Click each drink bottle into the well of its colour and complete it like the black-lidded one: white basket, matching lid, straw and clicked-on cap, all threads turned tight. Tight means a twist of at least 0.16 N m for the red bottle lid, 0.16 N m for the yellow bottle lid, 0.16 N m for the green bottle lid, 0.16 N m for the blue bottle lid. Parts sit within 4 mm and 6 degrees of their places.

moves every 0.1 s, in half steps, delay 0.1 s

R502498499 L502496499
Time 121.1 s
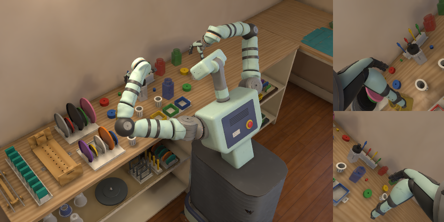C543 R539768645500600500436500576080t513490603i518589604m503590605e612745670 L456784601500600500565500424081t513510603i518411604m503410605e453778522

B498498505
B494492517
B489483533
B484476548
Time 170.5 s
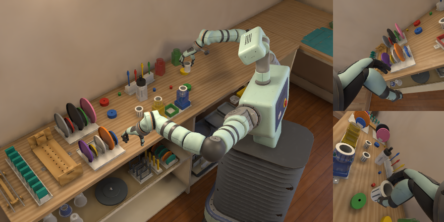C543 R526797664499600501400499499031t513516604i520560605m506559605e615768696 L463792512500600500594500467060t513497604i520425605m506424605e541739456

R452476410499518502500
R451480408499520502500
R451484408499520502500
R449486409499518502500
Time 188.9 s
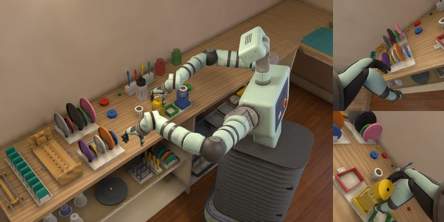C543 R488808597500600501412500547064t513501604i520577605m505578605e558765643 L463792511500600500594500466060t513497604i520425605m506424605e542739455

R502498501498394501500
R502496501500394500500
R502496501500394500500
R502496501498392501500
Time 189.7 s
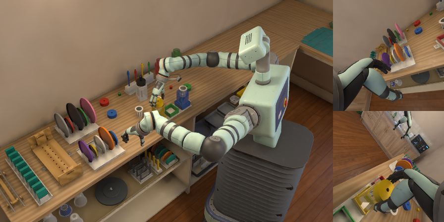C543 R488808597501600500452500412059t513503604i520574605m505575605e562777649 L463792511500600500594500467060t513497604i520425605m506424605e542739455

R504496499501464502500t500505500i500495500m500495500
Rt500505500i500495500m500495500
Rt499500500i500495500m500495500
R503496503500504500500i500498500m500495500
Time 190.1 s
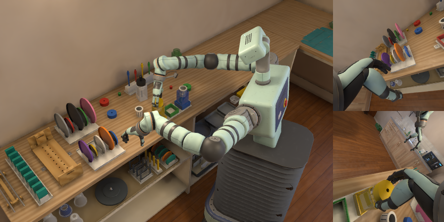C543 R488808597500600500466500406051t513506604i521570605m505570605e560776646 L463792511500600500594500467060t513497604i520425605m506424605e542739455

R502496501500524500500t500504500i499498500m500499500
R503498503500550500500t501513500i499495500m500496500
R503498503500578500500t502520498i499491499m500493498
R505498503500596500500t502521497i499490499m500491498
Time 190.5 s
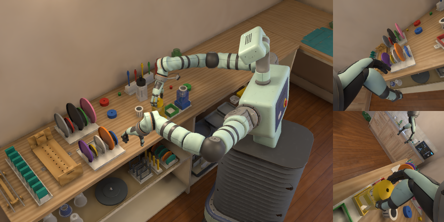C543 R488808597501600500435501424049t513508605i520569605m505570605e563776653 L463792511500600500594500467060t513497604i520425605m506424605e542739455

R504498501500604500500i499489499m500490498
R504498499500606500500i499488499
R504498499500606500500
R504498499500608500500
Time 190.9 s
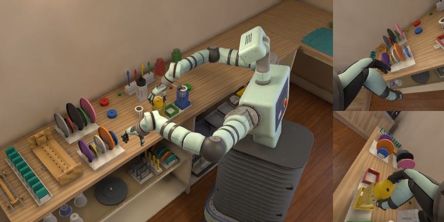C543 R488808597501600500400501492048t512509604i521569605m505570605e562769653 L463792511500600500594500467060t513497604i520425605m506424605e542739455

R504498501500608500500
R504498501500608500500
R504498501502608499500
R504498501502604499500
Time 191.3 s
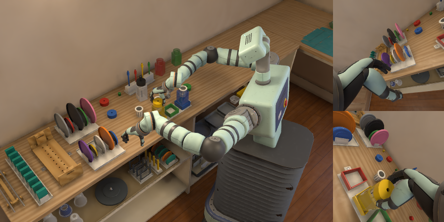C543 R488808597500600499426500567048t513509604i521569605m506570605e557761637 L463792511500600500594500467060t513497604i520425605m506424605e541739455

R504498501502586499500
R504498501502564499500
R504498501500536500500
hold
